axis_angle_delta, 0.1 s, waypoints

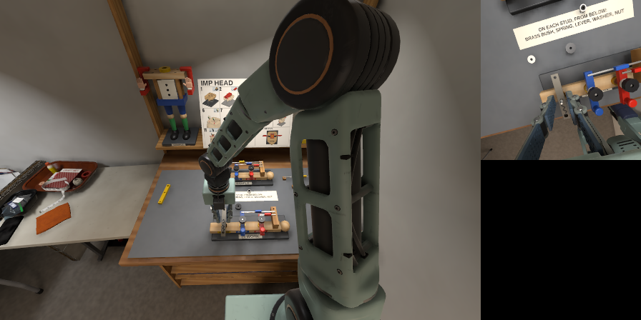R 353 188 975, -1 -1 -100, 0 -100 1, 26. Base. Camera 3 133 1587, 73 -2 -68, -2 -100 0

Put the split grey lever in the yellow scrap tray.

position: 0.0 0.0 -1.1; rotation: 0.41 -0.35 0.84 0.8
base: 0.0 0.0 0.0
